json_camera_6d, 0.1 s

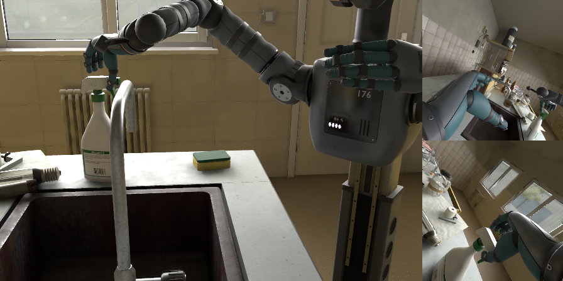R -264 -154 1039, -31 69 66, -69 -64 34, 58, tips 15 7 125, 21 80 126, 4 80 125, -13 80 122, -28 84 110. L 211 -118 697, -84 9 54, 54 13 83, 96, tips 15 12 123, 21 -106 124, 4 -106 125, -13 -107 122, -28 -104 102. Camera 1370, 1 -94 -33
{"right": {"position": [-0.264, -0.154, 1.039], "rotation": [-0.658, 0.345, -0.669, -0.686, -0.641, 0.344], "gripper": 0.058, "thumb": [0.015, 0.007, 0.125], "index": [0.021, 0.080, 0.126], "middle": [0.004, 0.080, 0.125], "ring": [-0.013, 0.080, 0.122], "little": [-0.028, 0.084, 0.110]}, "left": {"position": [0.211, -0.118, 0.697], "rotation": [-0.002, -0.988, 0.154, 0.544, 0.128, 0.829], "gripper": 0.096, "thumb": [0.015, 0.012, 0.123], "index": [0.021, -0.106, 0.124], "middle": [0.004, -0.106, 0.125], "ring": [-0.013, -0.107, 0.122], "little": [-0.028, -0.104, 0.102]}}

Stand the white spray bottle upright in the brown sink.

{"right": {"position": [-0.266, -0.156, 1.044], "rotation": [-0.729, 0.215, -0.649, -0.601, -0.655, 0.458], "gripper": 0.051, "thumb": [0.015, 0.012, 0.125], "index": [0.021, 0.079, 0.126], "middle": [0.004, 0.079, 0.125], "ring": [-0.013, 0.077, 0.122], "little": [-0.028, 0.080, 0.109]}, "left": {"position": [0.211, -0.118, 0.697], "rotation": [-0.001, -0.988, 0.154, 0.543, 0.129, 0.830], "gripper": 0.096, "thumb": [0.015, 0.012, 0.123], "index": [0.021, -0.106, 0.124], "middle": [0.004, -0.106, 0.125], "ring": [-0.013, -0.107, 0.122], "little": [-0.028, -0.104, 0.102]}}
